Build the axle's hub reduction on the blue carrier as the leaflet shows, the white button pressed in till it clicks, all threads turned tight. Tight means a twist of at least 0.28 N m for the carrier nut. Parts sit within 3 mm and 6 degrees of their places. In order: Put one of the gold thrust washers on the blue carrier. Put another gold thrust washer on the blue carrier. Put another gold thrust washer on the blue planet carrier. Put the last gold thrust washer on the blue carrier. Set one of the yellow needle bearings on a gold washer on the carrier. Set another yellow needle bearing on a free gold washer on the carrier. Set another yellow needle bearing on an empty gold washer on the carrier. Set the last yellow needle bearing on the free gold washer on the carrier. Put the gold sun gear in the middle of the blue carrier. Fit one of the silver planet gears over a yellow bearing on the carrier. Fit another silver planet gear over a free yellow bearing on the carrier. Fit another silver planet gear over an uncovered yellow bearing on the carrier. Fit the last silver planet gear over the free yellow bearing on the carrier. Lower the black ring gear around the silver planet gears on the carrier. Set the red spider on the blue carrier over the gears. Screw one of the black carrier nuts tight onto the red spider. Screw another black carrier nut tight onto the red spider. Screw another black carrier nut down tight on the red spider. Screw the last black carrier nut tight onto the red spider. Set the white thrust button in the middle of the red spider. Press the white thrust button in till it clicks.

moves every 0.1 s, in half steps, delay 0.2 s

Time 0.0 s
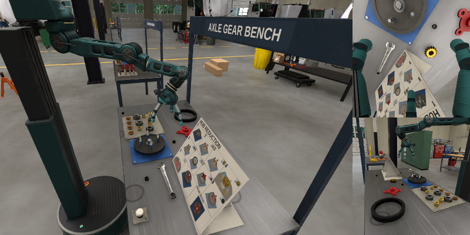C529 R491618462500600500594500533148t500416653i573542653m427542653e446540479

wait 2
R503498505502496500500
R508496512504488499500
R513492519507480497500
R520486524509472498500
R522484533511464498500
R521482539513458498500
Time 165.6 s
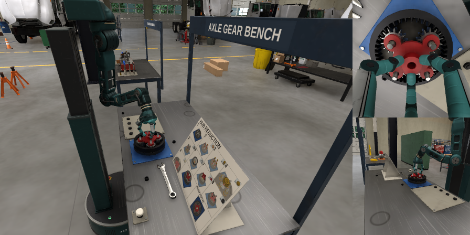C529 R462652473500600500445500583035t500475652i523513653m478513653e395614515

Rt500498499i502501499m499501499
Rt500494500i505503499m495503499
Rm495503500
hold
hold
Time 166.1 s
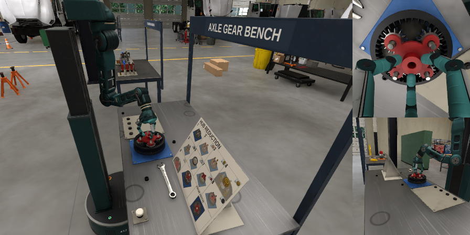C529 R462652473500600500445500583046t500469652i527516652m473515652e395614515

hold
hold
Rt500499500i499500500
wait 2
R520482510500504500500t500504500i496498500m504498500
R543466519500510500500i492495500m508495500
R566472527500516500500i497498500m504498500
R581490535500520500500t500504500i496498500m504498500
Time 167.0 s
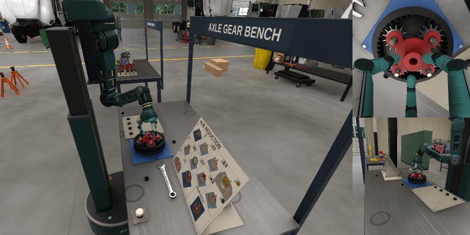C529 R466649475500600500447500585043t500470652i526515652m474515652e399615513

R588502538500520500500t500504500i497498500m503499500
R588510538502522500500t500504500
R581526535502522500500i496498499m504498499
R571544531500520500500t500511496i486492494m514492494
R560564526500518500500t500502499i497499499m503498499
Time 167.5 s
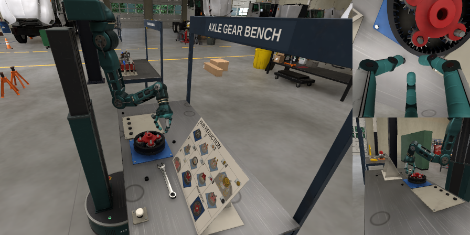C529 R488650485500600500465500594032t500475652i520512652m479512652e420614508

R547572520500518498500t500509497i489494495m511494495
R524548511500512498500t500495503i508504504m493504504
R507516504i507504503m493504503
R500500500
hold
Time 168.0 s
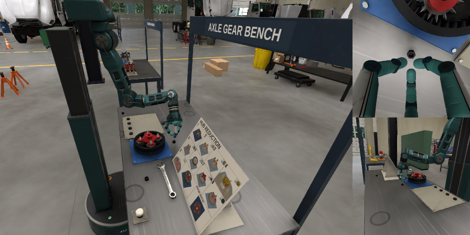C529 R499663489500600500477500597023t500479652i517510651m484510651e429612509

R500504500t500499500
R500534500
R500562502
R500560502
R500540500
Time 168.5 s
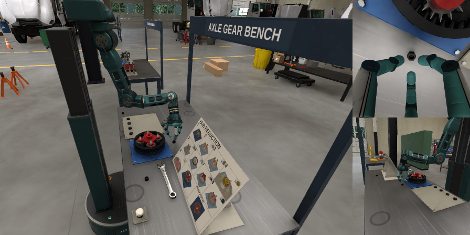C529 R498668489500600500477500597031t500476653i520512652m480512652e429612509

R500518500
R500506500
hold
Rt500503500i498499500m502499500
Rt500505500i496498500m504498500
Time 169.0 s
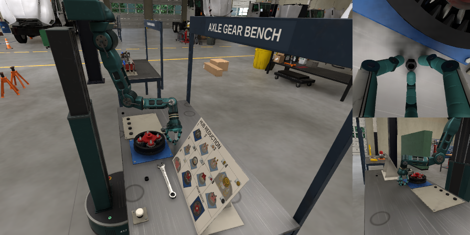C529 R499675489500600500477500597031t500476652i520512652m480512652e429612509

Rt500505500
Rt500505500i496498500m504498500
Rt500505500i496498500m504498500
Rt500505500i496498500m504498500
Rt500505500i496498500m504498500
R500500500t500504498i496498498m504498498
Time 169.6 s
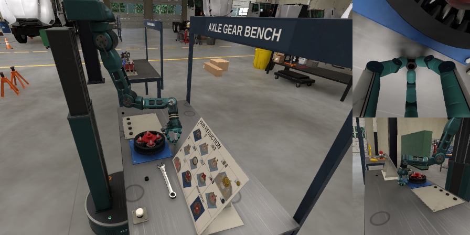C529 R499675489500600500477500597018t500484653i515509652m485509652e429612509

Rt500511494i486492492m514492492
Rt500518489i477487484m523487484
Rt500520488i474485482m526485482
hold
Ri475486483m525486483
hold
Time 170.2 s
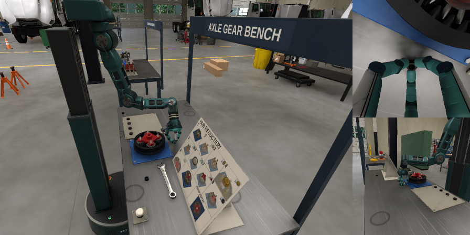C529 R498675489500600500477500597013t500487652i513508652m487508652e429612509

hold
R500494500
R500482500e500482500
R500466500e500464500
R500454500e500456500
R500450500e500458500
R500452500e500458500
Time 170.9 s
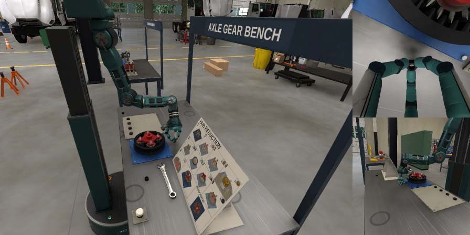C529 R499670489500600500477500597013t500487652i513508652m487508652e429606509

R500464500e500458500
R500482500e502468500
hold
hold
R500498500
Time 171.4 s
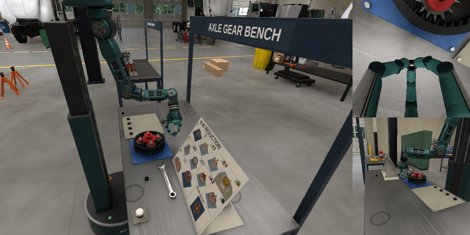C529 R499661489500600500477500597013t500487652i513508652m487508652e429597509

hold
hold
R510492510500484500500
R526482524500462500500
R535474531500448500500
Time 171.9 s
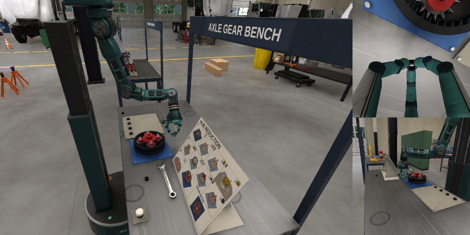C529 R499661489500600500475500597013t500487652i513508652m487508652e429598509

R536472532500444500500
R536472534500444500500
R536474534500444498500
R536474532500444498500
R536474532500444500500
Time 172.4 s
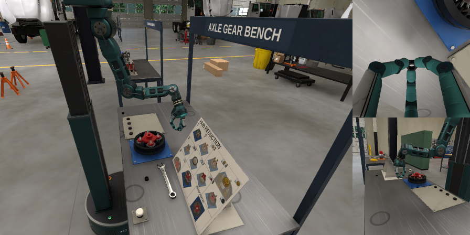C529 R508654498499600500433500574013t500487652i513508652m487508652e430597510

R536474532502444500500
R536474532502446500500
R524480521500462498500
R510492510500482498500
hold
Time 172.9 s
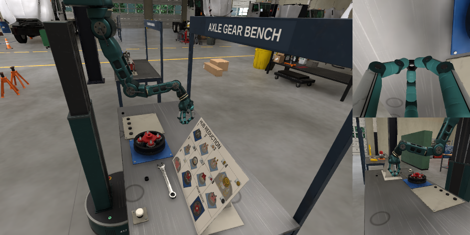C529 R517648506500600500407500536013t500487652i513508652m487508652e435596511

hold
hold
B496500500
B486500500
B473500500
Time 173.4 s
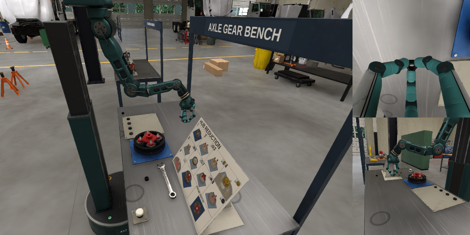C529 R518647507500600500404500528013t500487652i513508652m487508652e435596510

B460500500
B450500500
B443500501
B438500501
B436500501
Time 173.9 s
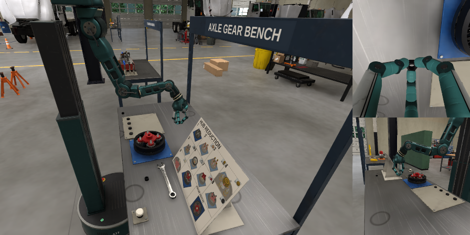C529 R500647501500600500404500528013t500487652i513508652m487508652e414596503

B437500500
B442500500
B448500500
B456500501
B467500501
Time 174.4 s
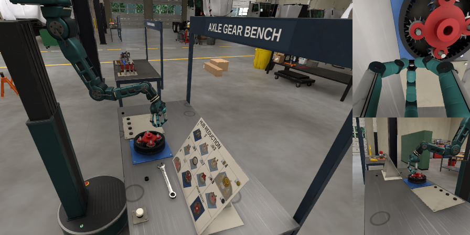C529 R468646490501600500404501528013t500487652i513508652m487508652e383596493

B480500500
hold
hold
hold
hold
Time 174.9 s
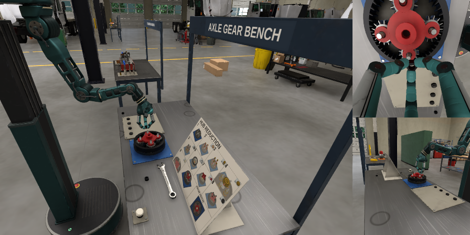C529 R456646486501600500404501528013t500487652i513508652m487508652e374596489

hold
hold
Rm525487483
Rm525487483
Rm525487483
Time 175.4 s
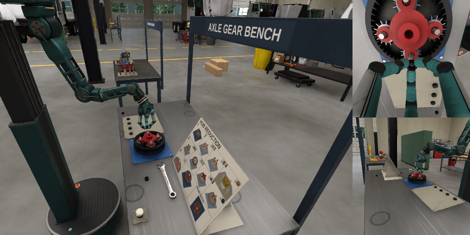C529 R457646486501600500404501528013t500487652i513508652m487508652e374596489

Rm525487483
R500502500500498500500m525487483
R502512498500488500500m525487483
R504522499500478500500m525487483
R504524499500482500500m525487483
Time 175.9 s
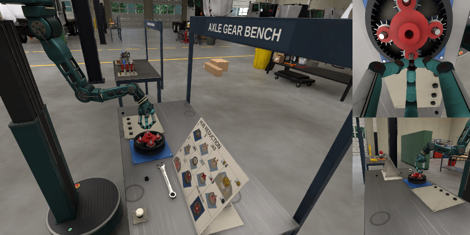C529 R457647486500600500404500527013t500487652i513508652m487508652e374596489

R504522499m525487483
R502520500500498500500m525487483
R500518500i475487483m525487483
Ri475487483m525487483
R502508500t500519489i475487483m525487483
